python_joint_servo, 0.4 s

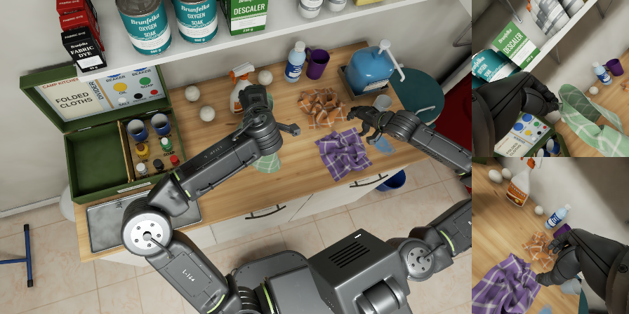R joints 98 82 -95 120 71 -59 35, 492 -329 1113, 4 1 -100, 99 14 4, 53, tips 13 7 105, 18 72 106, 3 72 105, -11 73 102, -24 74 92. L joints 129 30 -96 104 74 -70 69, 541 22 1350, 33 -7 -94, -92 19 -34, 0, tips 13 -34 105, 18 -43 106, 4 -35 104, -10 -38 102, -23 -40 92. Torso joints 806. Base. Camera 141 207 2077, 35 -12 -93, -29 -96 1
right.servo_j([1.719, 1.432, -1.658, 2.089, 1.246, -1.027, 0.618])
right.gripper.move(0.053)
right.move_thumb(0.013, 0.007, 0.105)
right.move_index(0.018, 0.072, 0.106)
right.move_middle(0.003, 0.072, 0.105)
right.move_ring(-0.011, 0.073, 0.102)
right.move_little(-0.024, 0.074, 0.092)
left.servo_j([2.257, 0.519, -1.681, 1.814, 1.291, -1.222, 1.213])
left.gripper.move(0.000)
left.move_thumb(0.013, -0.034, 0.105)
left.move_index(0.018, -0.043, 0.106)
left.move_middle(0.004, -0.035, 0.104)
left.move_ring(-0.010, -0.038, 0.102)
left.move_little(-0.023, -0.040, 0.092)
torso.move(0.806)
base.move(0.000, 0.000, 0.000)

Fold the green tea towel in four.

right.servo_j([1.718, 1.432, -1.658, 2.089, 1.246, -1.025, 0.619])
right.move_little(-0.023, 0.074, 0.092)
left.servo_j([2.244, 0.348, -1.660, 1.737, 1.286, -1.220, 1.275])
left.move_thumb(0.015, -0.057, 0.093)
left.move_index(0.017, -0.029, 0.099)
left.move_middle(0.004, -0.032, 0.101)
